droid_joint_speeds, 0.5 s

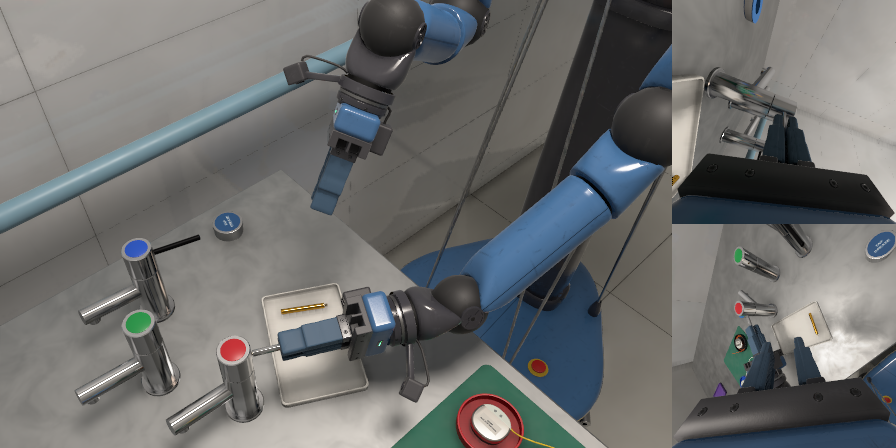R joints -17 6 115 -6 -86 -113, 558 -93 216, 58 7 -81, -62 -61 -49, 30. L joints -15 23 39 151 -31 127, 698 -14 122, 86 -50 0, 10 18 98, 7. Torso joints 757. Camera 947 293 777, -49 -46 -74, -69 72 1

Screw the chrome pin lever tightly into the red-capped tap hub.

[0.00, 0.00, 0.00, 0.00, 0.00, 0.00, 0.68, 0.00, -0.01, 0.03, -0.03, 0.03, -2.07, 1.00, 0.000]
